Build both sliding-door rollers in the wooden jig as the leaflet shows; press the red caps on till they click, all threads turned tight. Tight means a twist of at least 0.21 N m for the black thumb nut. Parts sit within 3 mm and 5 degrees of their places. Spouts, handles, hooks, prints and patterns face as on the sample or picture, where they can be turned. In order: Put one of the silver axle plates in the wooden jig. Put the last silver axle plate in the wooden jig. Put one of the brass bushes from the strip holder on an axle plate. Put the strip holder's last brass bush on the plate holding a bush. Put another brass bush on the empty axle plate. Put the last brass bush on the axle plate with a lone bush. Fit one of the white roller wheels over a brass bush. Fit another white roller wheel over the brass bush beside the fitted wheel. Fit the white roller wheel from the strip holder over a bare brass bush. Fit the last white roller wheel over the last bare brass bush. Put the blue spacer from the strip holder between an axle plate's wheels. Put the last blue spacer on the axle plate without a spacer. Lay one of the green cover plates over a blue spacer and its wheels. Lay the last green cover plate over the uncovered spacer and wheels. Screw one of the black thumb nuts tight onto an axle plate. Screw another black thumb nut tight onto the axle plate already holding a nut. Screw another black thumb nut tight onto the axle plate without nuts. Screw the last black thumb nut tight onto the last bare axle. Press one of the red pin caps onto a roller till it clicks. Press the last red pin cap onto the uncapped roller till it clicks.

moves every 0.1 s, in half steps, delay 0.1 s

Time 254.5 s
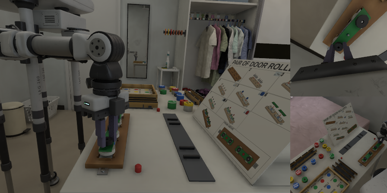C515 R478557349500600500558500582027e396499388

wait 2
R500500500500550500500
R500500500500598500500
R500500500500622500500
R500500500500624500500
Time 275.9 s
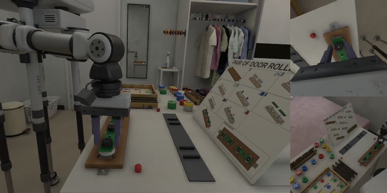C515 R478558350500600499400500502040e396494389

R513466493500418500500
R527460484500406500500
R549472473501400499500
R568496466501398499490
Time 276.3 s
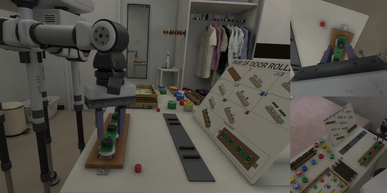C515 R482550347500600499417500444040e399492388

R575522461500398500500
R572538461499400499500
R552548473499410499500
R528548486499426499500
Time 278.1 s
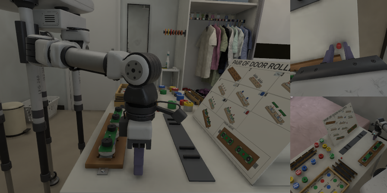C515 R499567339501600500500500400030e422503387

hold
hold
hold
R499490499500470500500
R496478501500440500500
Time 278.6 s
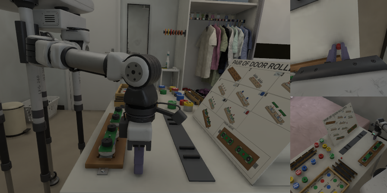C515 R499568339501600500500500400015e422503387

R490454510500418500500
R480438520500408500500
R462434538500400500500
R442444558500398500500
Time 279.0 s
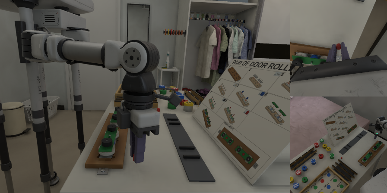C515 R497559341501600499551499414015e418499387

R431462570500398500500
R430482571501402501500
R442504561501412501500
R459518544501426501500
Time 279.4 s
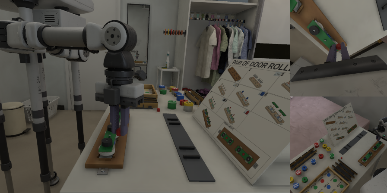C515 R484551354501600498595498469015e399494388

R477520523503456500500
R492514509
R499508501501498501500
hold
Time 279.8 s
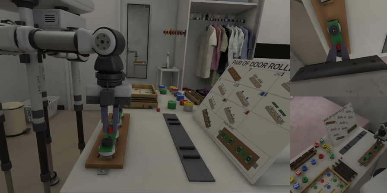C515 R478554360501600500600499503015e392496389

hold
hold
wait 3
R499502501
R496504504
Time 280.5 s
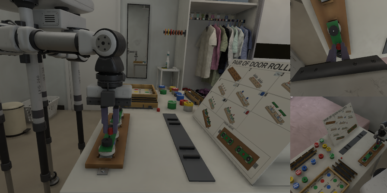C515 R479554360500600500600500503015e392496389

R494508506
R496510504
R499512501
R500512500
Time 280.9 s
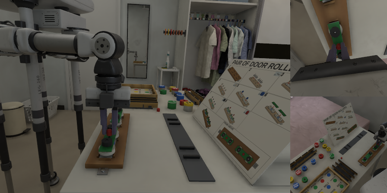C515 R478556360500600500600500503015e391496389

R500512500
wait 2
R500504500
R500508500
R500512500
R500518500
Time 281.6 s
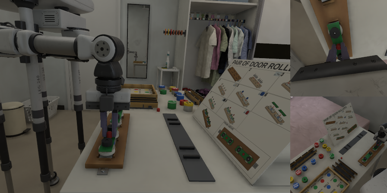C515 R478558360501600499600499503015e391497389

R500522500500500500500
R501502499
R500500500
hold
hold
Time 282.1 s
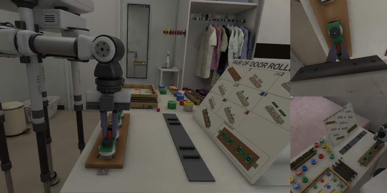C515 R478558360501600499600499503015e391497389

hold
hold
R500500500500500500513
hold
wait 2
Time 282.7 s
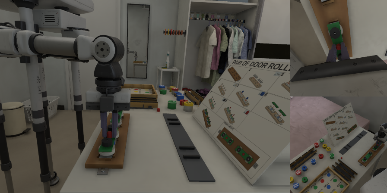C515 R478558360501600499600499503015e391497389

hold
hold
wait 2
R500488500
R500478500
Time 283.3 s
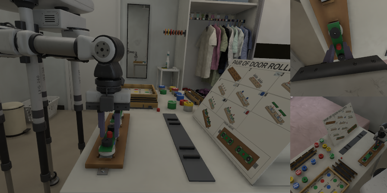C515 R478558360501600499600499503028e391497389

R499476499
R499484499
R500492500
hold
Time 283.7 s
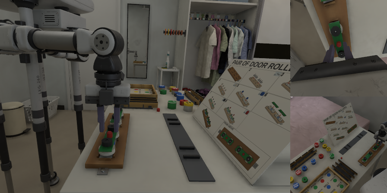C515 R478554360501600499600499503028e391495390

hold
R500500500500500500472
hold
hold
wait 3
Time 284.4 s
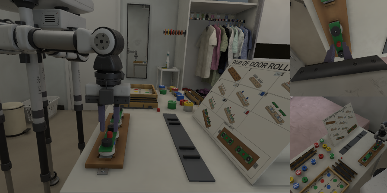C515 R478554360501600499600499503017e391495390

hold
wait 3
R500502500
R500508500
R500512500
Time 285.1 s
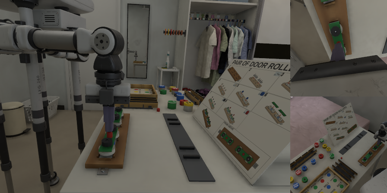C515 R478554360501600499600499503000e391495390

R500512500
R500514500
R500520500
R500524500
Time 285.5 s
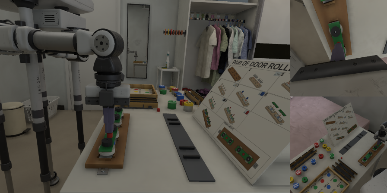C515 R478555360501600499600499503000e391496390

R500528500
R500534500
R500538500
R500542500
R500544500
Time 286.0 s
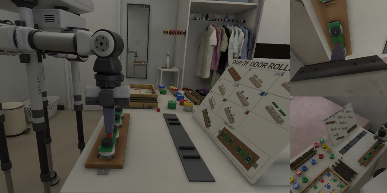C515 R478555360501600499600499503000e391496390

R503504497501500501500
R501504499
hold
hold
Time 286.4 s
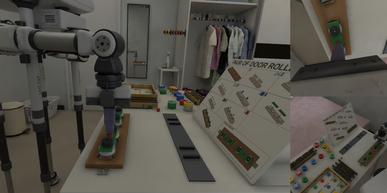C515 R478555360501600499600499503000e391496390

hold
hold
R501500510501500501500
R506494520503500500500
R519490541
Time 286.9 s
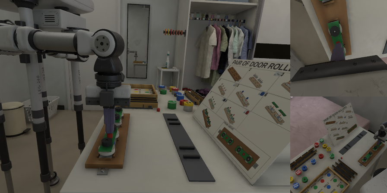C515 R478555361501600499600499503000e391496390

R529490559500500500530
R540494582
R546498596
R549500602
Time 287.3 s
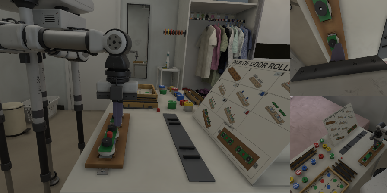C515 R483553372501600500600499503000e393494389

R549500602
R550502603
R550502603
R549504602
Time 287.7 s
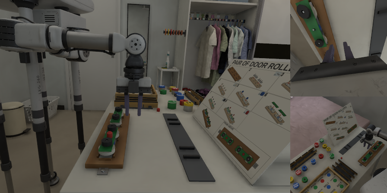C515 R494553394501600500600499503030e402493388

R549504602
R549506602
R549506602e581508504
R549510602
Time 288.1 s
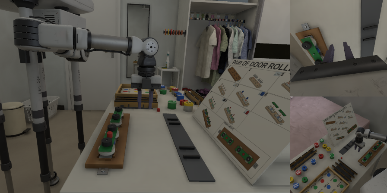C515 R504554415501600500600499503030e416492387

R549512602
R547518597
R544520592
R534524573
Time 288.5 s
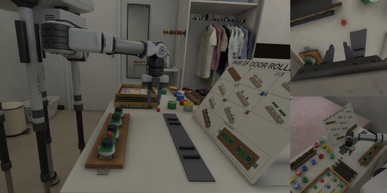C515 R513557436501600500600499503030e435493390

R524526552
R513522527
R506514511
R501508501
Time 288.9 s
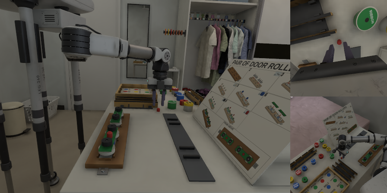C515 R519561448501600500600499503030e446496393

hold
hold
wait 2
R500506500
R503512500
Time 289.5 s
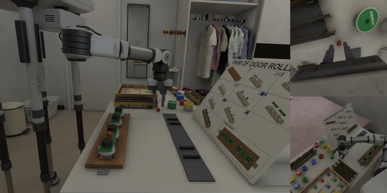C515 R519563448501600500600499503030e446496394

R503520500
R501524501500500500470
R500520500
R500512500
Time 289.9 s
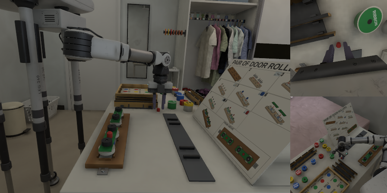C515 R520566448501600500600499503030e447498394

hold
hold
hold
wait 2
R499490499
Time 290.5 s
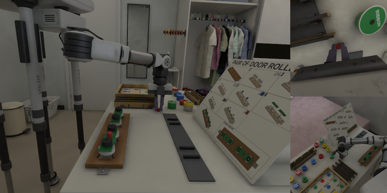C515 R520568448501600500600499503015e447499394

R494476494499502501500
R482458482
R467450465
R446450444
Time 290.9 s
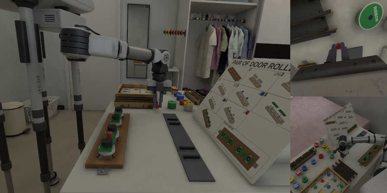C515 R517562446501600500600499502015e445496393

R429458430
R420468421
R420478418e383494485
R418488418e381504492
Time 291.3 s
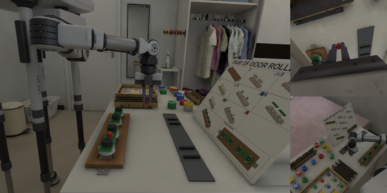C515 R503554431501600500600499502015e425491388

R418492418
R418494418
R423498421500500500500
R437504435
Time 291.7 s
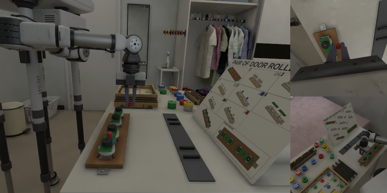C515 R486552414501600500600499502015e401491388

R452510452
R472512472
R487512487
hold
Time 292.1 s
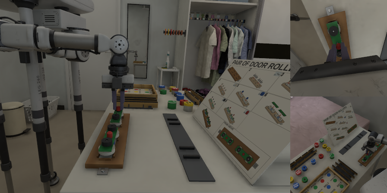C515 R477554405501600500600499502015e387493391

hold
R500500500
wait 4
R499502501
R496504504
R494508506
